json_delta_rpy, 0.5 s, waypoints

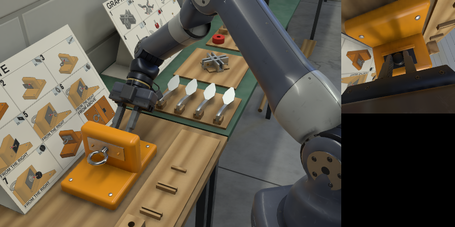R 412 -351 78, 45 64 -63, -82 57 0, 27. Base. Camera 410 378 666, -14 -79 -59, -98 17 -1

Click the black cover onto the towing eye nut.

{"arm": {"position": {"x": -0.6, "y": -0.6, "z": -0.9}, "rotation": {"roll": 0.1, "pitch": 0.0, "yaw": 0.3}, "grip": 0.36}, "base": {"forward": -0.1, "left": -0.1, "turn_left": 0.0}}
